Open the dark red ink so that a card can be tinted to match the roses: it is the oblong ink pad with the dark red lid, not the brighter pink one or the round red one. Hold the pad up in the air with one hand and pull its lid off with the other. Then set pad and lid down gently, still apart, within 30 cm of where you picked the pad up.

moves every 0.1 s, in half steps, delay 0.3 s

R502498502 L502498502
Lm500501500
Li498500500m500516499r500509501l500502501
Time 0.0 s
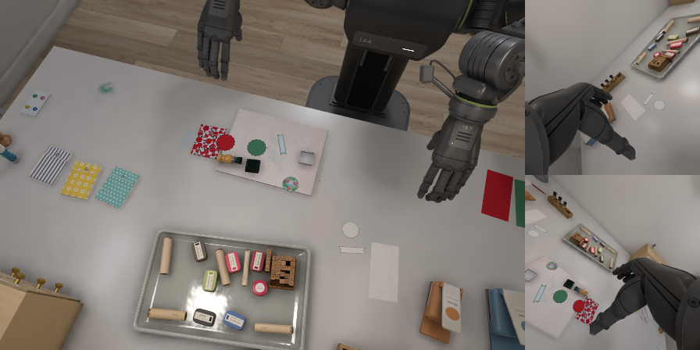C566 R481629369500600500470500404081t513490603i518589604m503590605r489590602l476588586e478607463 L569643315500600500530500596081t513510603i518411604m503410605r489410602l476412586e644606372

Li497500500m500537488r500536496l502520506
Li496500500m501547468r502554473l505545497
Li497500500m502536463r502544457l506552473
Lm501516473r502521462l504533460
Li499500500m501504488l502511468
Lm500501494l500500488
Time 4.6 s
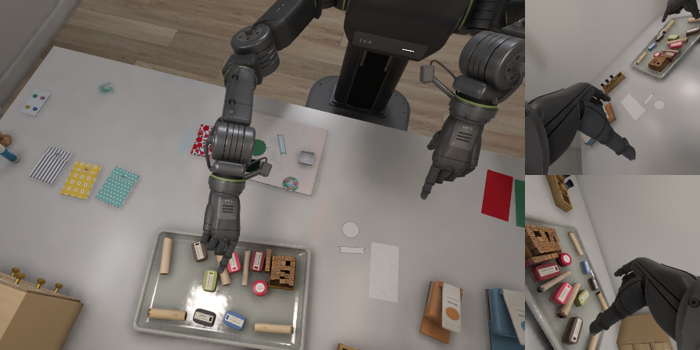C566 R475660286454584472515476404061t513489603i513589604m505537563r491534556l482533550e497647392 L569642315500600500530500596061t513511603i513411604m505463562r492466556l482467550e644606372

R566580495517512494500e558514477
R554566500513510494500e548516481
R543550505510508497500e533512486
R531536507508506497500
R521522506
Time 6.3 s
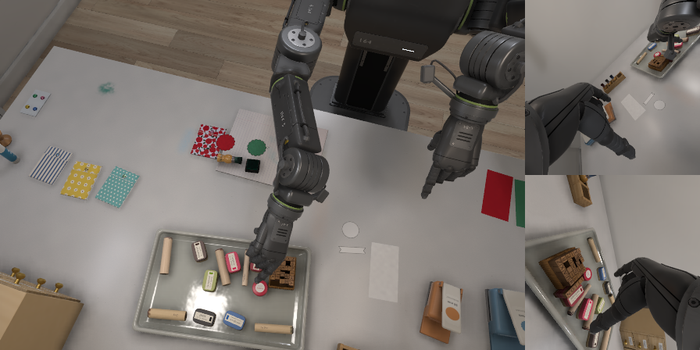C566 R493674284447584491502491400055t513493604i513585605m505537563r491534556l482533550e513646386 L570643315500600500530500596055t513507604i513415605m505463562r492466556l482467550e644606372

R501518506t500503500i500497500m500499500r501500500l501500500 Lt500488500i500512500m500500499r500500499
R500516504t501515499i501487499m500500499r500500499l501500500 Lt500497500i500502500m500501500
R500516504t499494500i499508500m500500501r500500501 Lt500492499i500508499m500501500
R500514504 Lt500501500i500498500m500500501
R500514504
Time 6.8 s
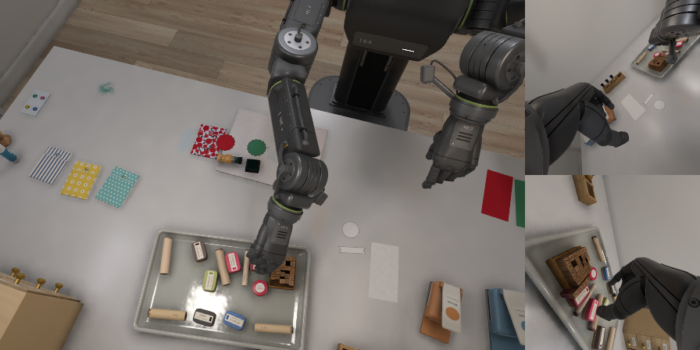C566 R493678284447584491502491400026t513512605i513565606m505537562r492534555l482533550e512648386 L569643315500600500530500596025t513487605i513436605m505463562r492466555l482467550e644606372

R500510504
R500508504
R500506504
hold
hold
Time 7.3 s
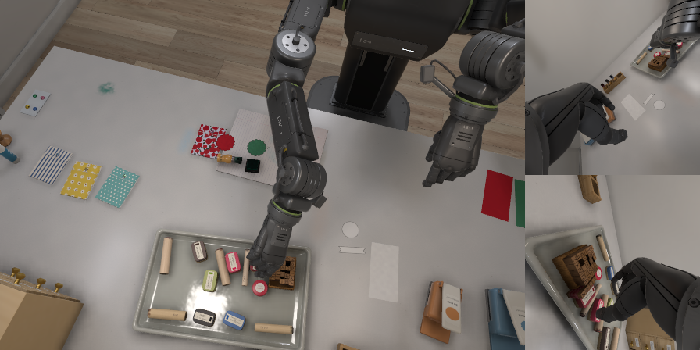C566 R493682284447584491502491400034t512507605i513571605m505537563r492534555l483533550e511649386 L569643315500600500530500596026t513487605i513434605m505463563r492466555l482467550e644606372

hold
hold
hold
R501498506
R501498508 L500498504
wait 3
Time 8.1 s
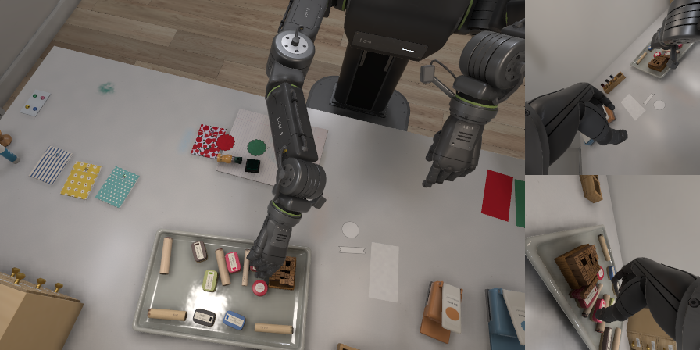C566 R493682284447584491502491400034t512507605i513572605m505537563r492534555l483533550e510649386 L570643315500600500530500596026t513487605i513434605m505463563r492466555l482467550e644606372

R501514506500502500500
R501532508
R499540508
R499538506
R500530504
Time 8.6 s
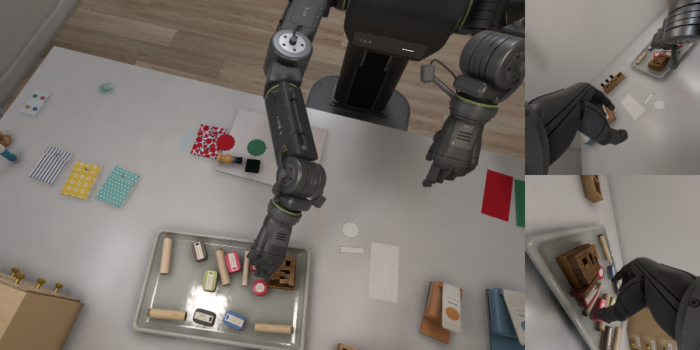C566 R493684285447584492501491400034t512507605i513572605m505537563r492534555l483533550e509650386 L570642315500600500530500596026t513487605i513434605m505463563r492466555l482467550e644606372

R500522504
R500512504
hold
Rt502497500
Rt502496500
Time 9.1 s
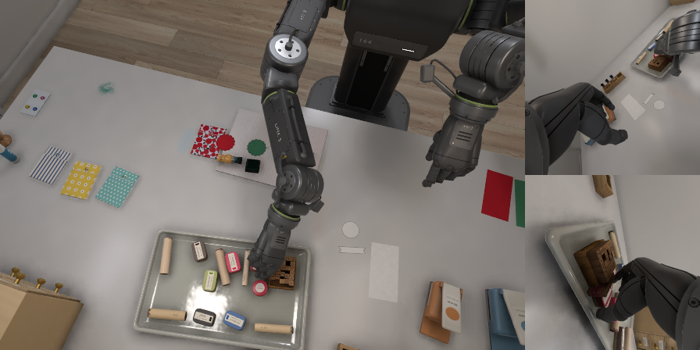C566 R493691285447584492501491400033t511509605i513572605m505537563r492534555l483533550e507653387 L570642315500600500530500596026t513487605i513434605m505463563r492466555l482467550e644606372

hold
R500500504t502501500i500498500
Rt502504500i500496500
Ri500496500
Rt500504500i500495500
Rt500504500i500495500
Rt500499500i500499500
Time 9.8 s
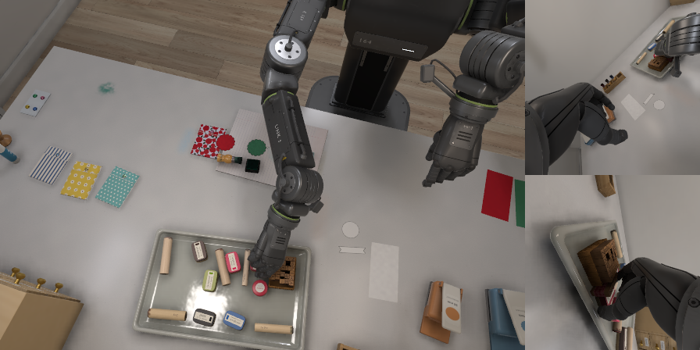C566 R493692285447584492501491400027t513513605i513568605m505537563r492534555l483533550e507653387 L569642315500600500530500596026t513487605i513434605m505463563r492466555l482467550e644606372

Rt502517497i502484497m500500499r500500499l500500499
Rt503534489i504468490m500500497r500500497l500500498
R500494504t505545479i506458480 L500500502
R500472504t505543480m500500497l501500498 L492502499503502506500
R503446506500498500500t505544478i506456478m500500497r500500498l501500498e506472499 L481506496508506513500
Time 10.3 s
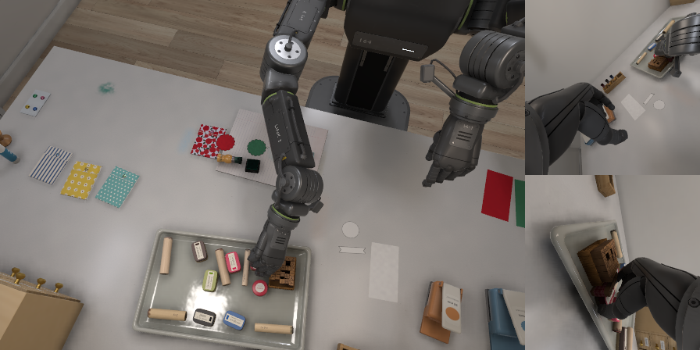C566 R493692285447584492501491400023t513515605i513565605m505537561r492534554l482533549e507653387 L569642315500600500530500596026t513487605i513434605m505463563r492466555l482467550e644606372

R508426513498492498500t505543479r500500498e482456516 L469512491510510521500
R515420523494482497500t505541480m501500497r500500498l500500498 L460518486515512527500
R520434536490472497500i507453477r500500498l500500498 L452520485515514528500
R525454545487464495500 L450520483517516530500
R528472549485458496500m500500498r500500498l500501498 L448522484518516532500
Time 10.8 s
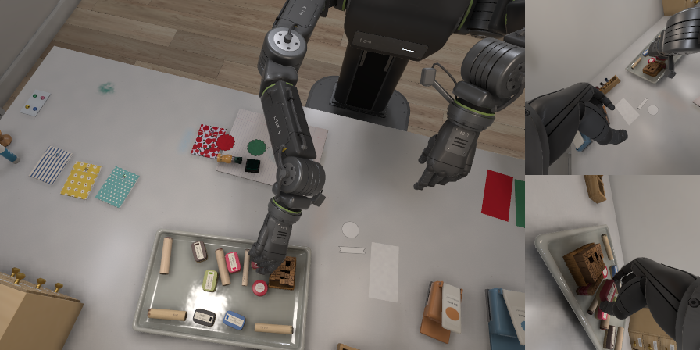C566 R494681287448585488506490401020t512519604i513568605m505537557r492534551l483533546e503646389 L564645313490599506535498594026t513487605i513434605m505463563r492466555l482467550e643610369

R530482551485456494500 L448522484518516534500
R530486551485456494500 L448522484518516534500
R530486551487458493500i508453479m500501498r500501499l500501499 L450522483518516532500
R530488551487458495500 L450522483518516532500
R530488551485456496500 L450524483518516532500
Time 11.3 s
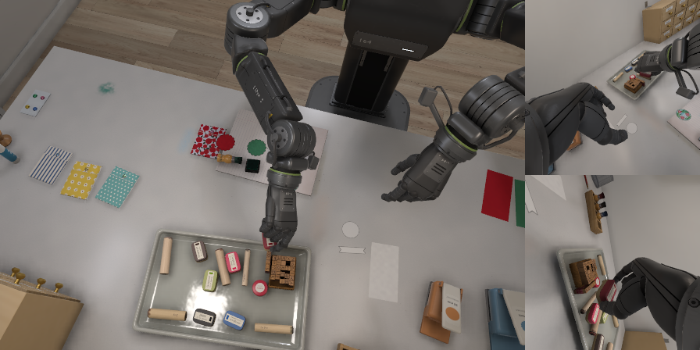C566 R500674296458583465535479409021t513519604i512567604m506537554r492534549l482534544e484644403 L552649310468592523547495588026t513487605i513434605m505463563r492466555l482467550e640621361

R530488549485456494500e457510551 L448524482518514532500
R530488549485456494500r499501499 L448524484518514532500
R530488549485458494500 L446526484518514534500
R527488547487458493500 L444530488518514534500
R527488543487460495500 L439536499515514530500
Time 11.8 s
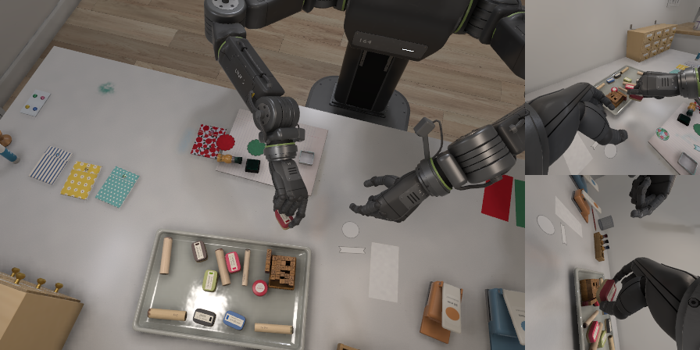C566 R507671306476580445561468427021t513519604i512568604m506538553r492535548l482535543e473646415 L539654306451578540559495581026t513487605i513434605m505463563r492466555l482467550e632635354

R525490540487464495500 L441542511513510525500e441552498
R520492532490472497500 L450540520508506515500e462536500
R515494523494478497500 L462532522
R510494513 L480518518
L493508511500500502500
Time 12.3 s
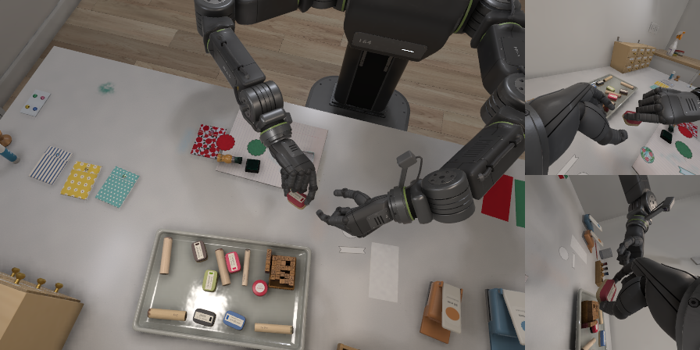C566 R513669315496574433577460451021t513519604i512568604m506538553r491535547l482535543e467651422 L526662306441561553567500574026t513487605i513434605m505463563r492466555l482467550e620648353

hold
hold
hold
hold
hold
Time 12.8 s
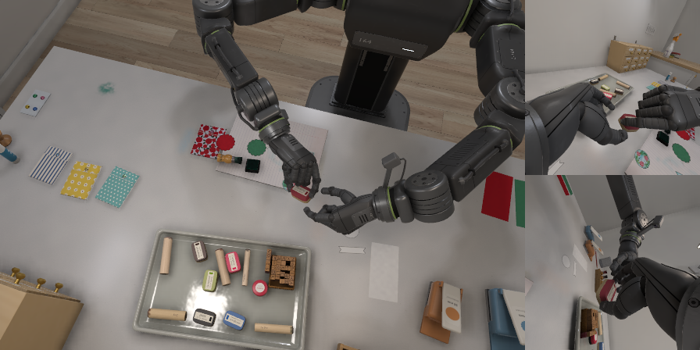C566 R514669316500573432579459456021t512519604i512568604m506538553r491535547l482535543e467652423 L523664308441560554567500574026t513487605i513434605m505463563r492466555l482467550e619650352

R504498500 L504498502
hold
L504498502
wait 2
L494510515496496498500
L485520526494492497500
L479524530494492497500
L483520526
L490512515
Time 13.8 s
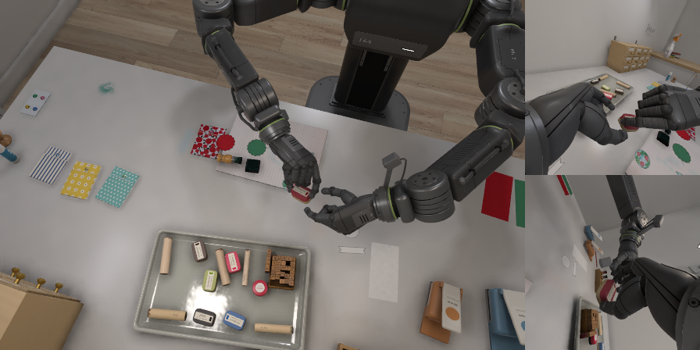C566 R514669316500573432579459456021t512519604i512568604m506538553r491535547l482535543e467652423 L522665309440561552566501575026t513487605i513434605m505463563r492466555l482467550e621649352

L497506508
hold
hold
hold
Lt500495500i500505500
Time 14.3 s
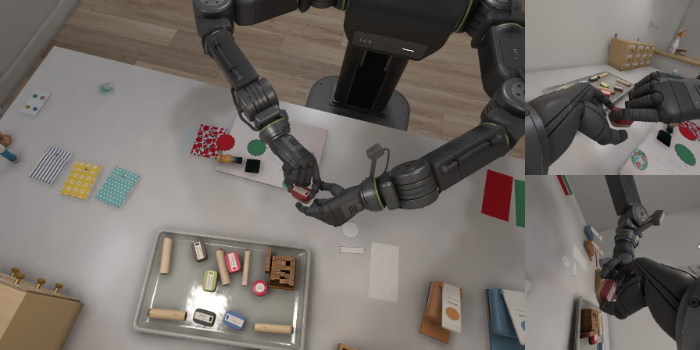C566 R515669316500573432579459456021t512519604i512568604m506538553r491535547l482535543e467652423 L519669313439563549564502577026t513487605i513434605m505463563r492466555l482467550e622649352

hold
Lt500495500i500505500
Lt500495500i500505500
Lt500496500i500505500
Lt500496500i499500500
Lt500495500i500499500
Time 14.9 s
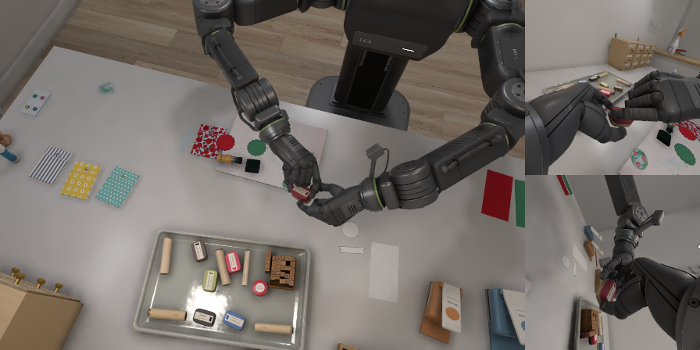C566 R515669316500573432579459456021t513519604i512568604m506538553r491535547l482535543e467652423 L519669313439563549564502577018t513482605i513439605m505463563r492466555l482467550e622649352

Lt500495500
Lt500500499i500502500
Lt501484495i502519495m500500498r500500499l500500499
Lt504469486i505534485m500500497r500500498l500500498
Lt506458476i508542475r500500497l501500498
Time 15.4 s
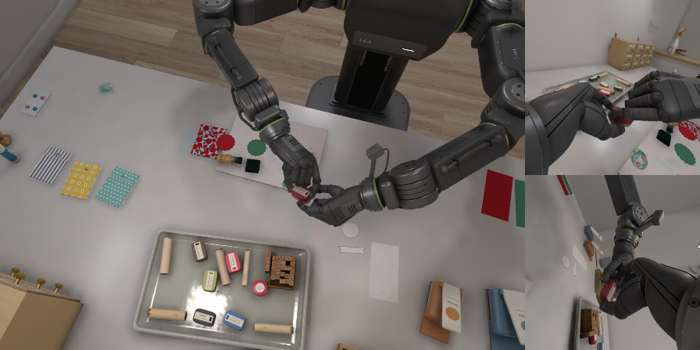C566 R514669316500573432579459456021t512519604i512568604m506538553r491535547l482535543e467652423 L519669313439563549564502577014t513478605i513439606m505463563r492466555l482467550e622649352

R500496502 Lt506459476i508540476m500500497l501500498
R498488504 Li508540476r500500498l501500498
R497482506 Lm500500497r500500498
R497476508 Li508542475r500500498l500500498
R495472509
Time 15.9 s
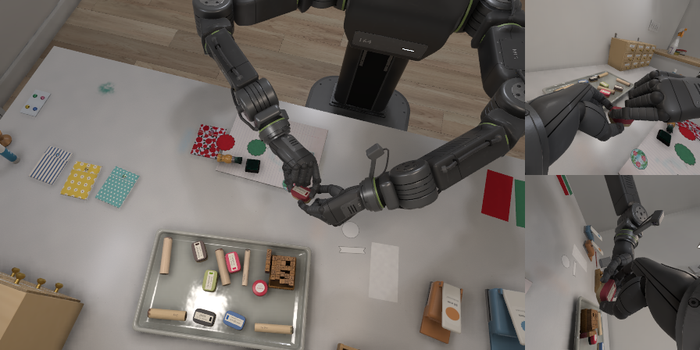C566 R514668316500574432579459455021t513519604i512568604m506538553r491535547l482535543e467652423 L519669313439563549564502577010t513475604i513441605m505463559r492466552l482467547e622649352

R493466511 Lt503462477m500500497r500500498l500500498
R493464511
R491460513
R493468511 Lt506463479m500499498r500499498l500499499
R497480506
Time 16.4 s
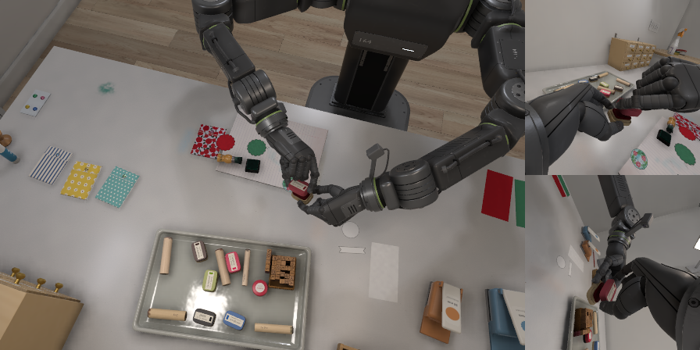C566 R513662317500573432579459456021t513519604i513568604m506538553r491535547l482535543e466651424 L519669313439563549564502577009t513473603i513440605m505463555r492467549l482467545e622649352

hold
hold
hold
R498514496505502506500t505538482i506456482r500501499 L514510496498504496500t505466481i507541478r500499499l500499499
R491532491510504513500t504531488i505463489 L529524491493508493500t504473488i506535485m500500499
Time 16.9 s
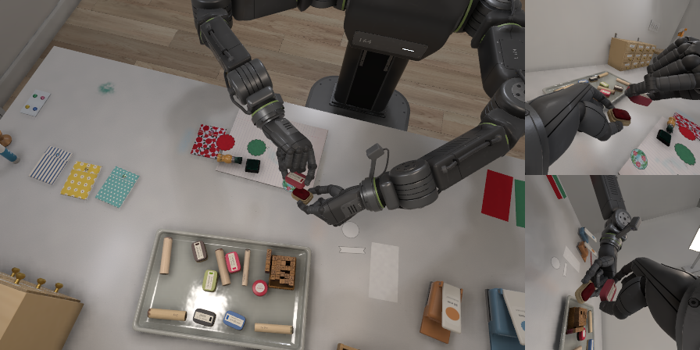C566 R511658319500573432579459456021t513519604i513568604m506538553r491535547l482535543e466649425 L519669313439563549564502577010t513473603i513440605m505462553r492466548l482466544e622649352

R484552486518506520500t503524492i503469493e513490476 L545542485489512489500t503479492i504529490
R480564480523506526500t503520494i503473495e519486470 L553552484488514485500t502482494i503525492r499499500
R475572479525508529500t501518495i504477495 L555558484488514483500t501483494i503521494
R473576479525508529500t500518496i503480496 L549560485488512485500t502483495i503518495e508518495
R476580481525508527500t499517496i503482497 L535560490491510491500t501485495i503516495e504520496
R480582482523508526500t499516496i502483497 L522556496495506494500t501486496i503515496
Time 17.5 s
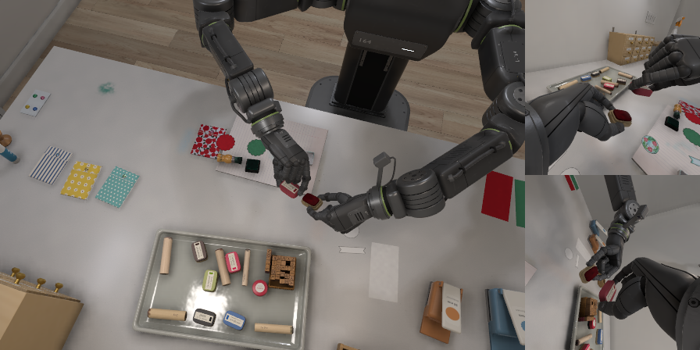C566 R507670315486581443582477448023t514516604i511566605m506538553r491536547l482535543e469648420 L528679310450571549570501571012t513477604i512442605m505462552r491464547l482465543e625653351

R487578487516506518500t500516497i502484498 L510548499t501487496
R491570493t501515497i502485498 L504536502i501514496
R498554500503500506500 L502526502t501487497i501513497
R500538502500500502500t501514497 L502516502t501488497
R502524502i501486498 L504512500
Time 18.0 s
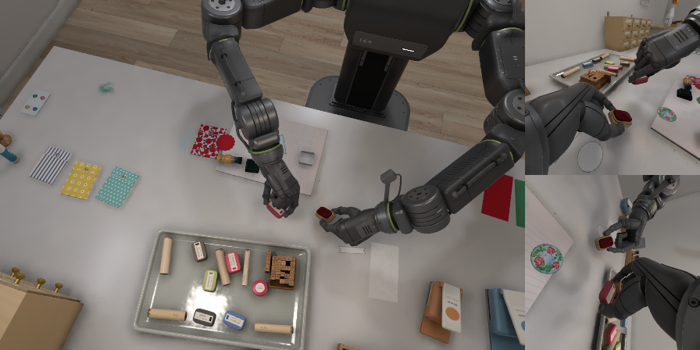C566 R502687312471585456582498443024t512515604i512566605m506538553r491536547l482535543e473649414 L533690308455575548573500568012t513477604i514442605m505462552r491464547l482465543e627658351

R502516502 L504510500i502512497
R502512502 L504510500
R500510502 L504510500
R500506502t501513498
hold
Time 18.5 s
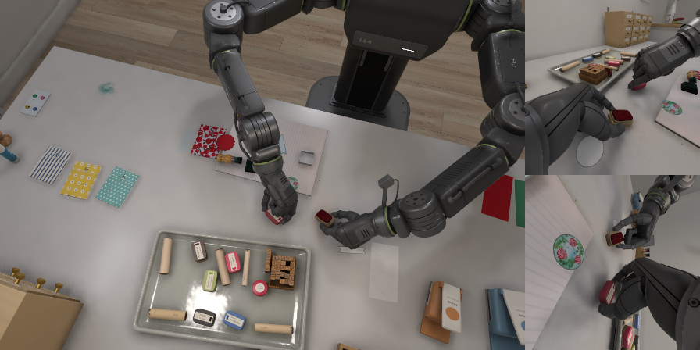C566 R502694312470585457582500442024t512515604i512566605m506538553r491536547l482535543e473652413 L533694307455575548573500568013t513477604i513442605m505462552r491464547l481465543e627660351

R502500502
hold
hold
hold
hold
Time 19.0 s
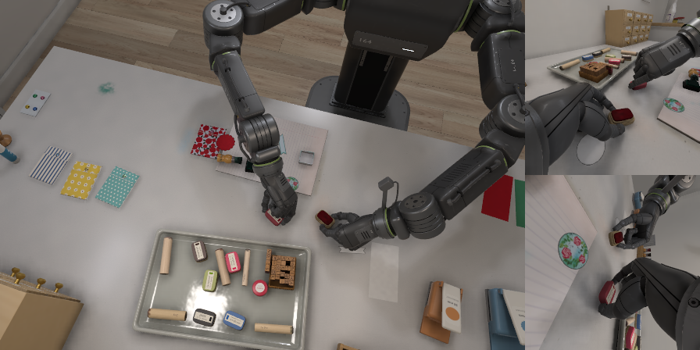C566 R502695312470585456582500442024t512515604i512566605m506538553r491536547l482535543e473653413 L533695307455575548573500568013t513477604i513442605m505462552r491464547l481465543e627660351

L500500502
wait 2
Rt501507499i501493499 Lt501494499i500506499
Rt500501500i500500501 Lt499500500i500500501
Rt500499500i500501500 Lt500501500i500499500
Rt500498500i500501500 Lt500502500i501499500
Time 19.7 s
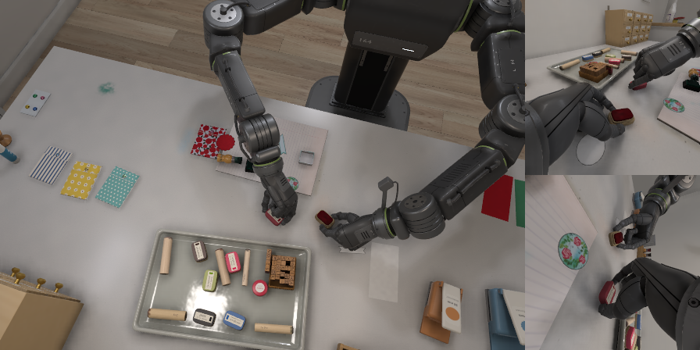C566 R502695312470585456582500442024t512515604i512566605m506538553r491536547l482535543e473653413 L533695307455575548573500568013t513478605i513442606m505462552r491464547l482465543e626660351

Rt500498500i500502500 Lt500502500i501498499
Rt500497500i500503500 Lt499503500i500498500
Rt501493500i501506500m500499504r500499503l500500502 Lt499508500i499494500m500501504r500500502l500501503
Rt501492500i501506499m500498506l500499503 Lt499509500i499496500m500502506r500501503l500501502
Rt501493500i501505499m500498506r500498506l500498505 Lt499509500i499498500m500501507r500502506l501502505
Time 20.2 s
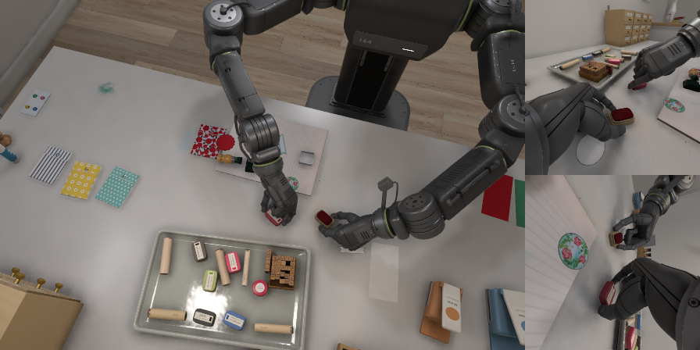C566 R502695312470585456582500442028t511513604i512569606m506538553r491536547l482535543e473653413 L533695307455575548573500568016t513479605i514439606m505462552r491464547l482465543e626660351

Rt502495500m500500505r500499503l500499503 Lt499507500m500500505l500501502
R502486502i500499500m500501504l500500503 L502486502m500499504r500500503l501502503
R500462502t501499500r500500504l501500503 L502462502r500500502l501501502
R499436506t500507500i500493501r500500503e502472502 L504436504t500498500m500500502
R497416512t500512500i501489500m500500498r500500501l501500499e501464506 L511418509t500496500r500500502l500500501
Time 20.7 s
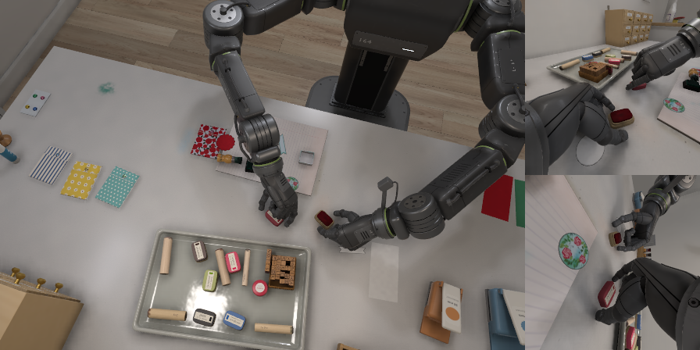C566 R502695312470585457582500442039t513504604i513575605m506536561r491534552l482533547e473652413 L533695307455575548573500568028t513490605i513435606m505464560r491466553l482467547e626660351

R492408523t500501500i500499500m500500501r500500501l500500501e497460512 L522408516t500496500l500500501
R486404534t500498500 L534404520t500497500
R482414538l500500501 L539414522
R484428534 L534430518
R491452523i500501500 L526452513e521472504
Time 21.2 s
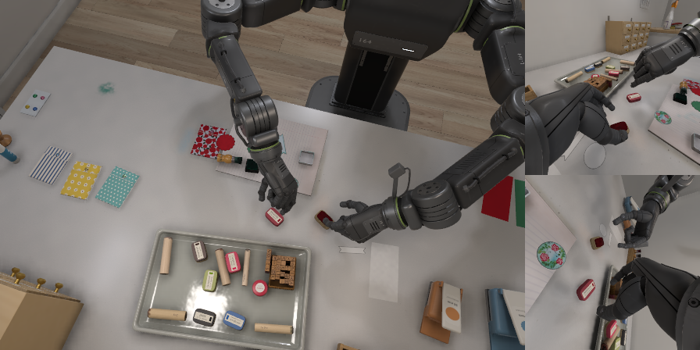C566 R500678315470585456582500442032t513509605i513569605m506537562r492534555l482533550e472645417 L536678309455575548573500568025t513487605i513435606m505464562r491466555l482468549e631651351

R495476513
hold
L502498502
hold
R502498502
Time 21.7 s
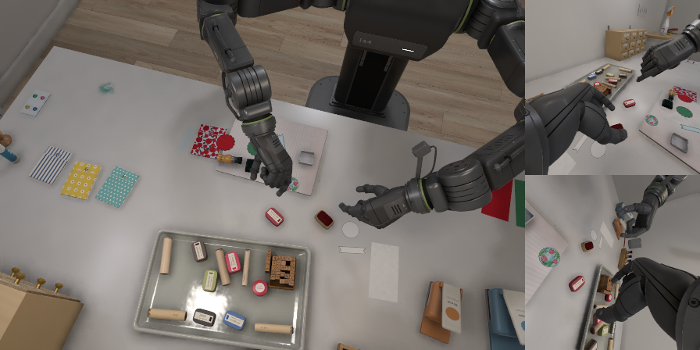C566 R498668320470585456582500442034t513507605i513571605m506537563r492534555l482533550e470642420 L541668311455575548573500568024t513486605i513435606m505464562r491466555l482468550e637645351

hold
hold
hold
hold
hold
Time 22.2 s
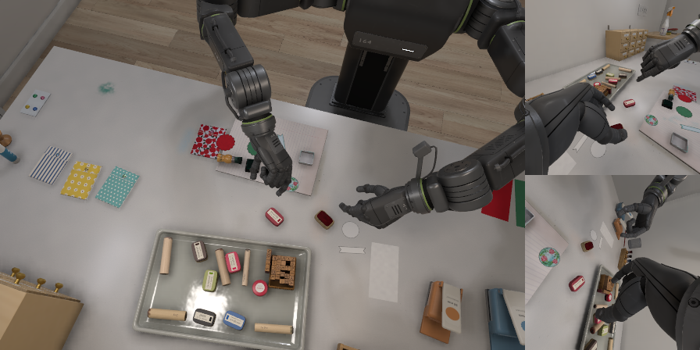C566 R498668320470585456582500442034t513507605i513571605m506537563r492534555l482533550e470642420 L541668311455575548573500568024t513486605i512435606m505464562r491466555l482468550e637645351

hold
hold
hold
hold
hold
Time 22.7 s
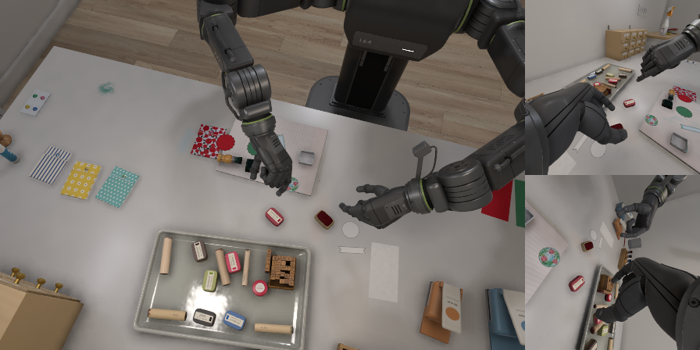C566 R498668320470585456582500442034t513507605i513571605m506537563r492534555l482533550e470642420 L541668311455575548573500568024t513486605i513435606m505464562r491466555l482468550e637645351

done
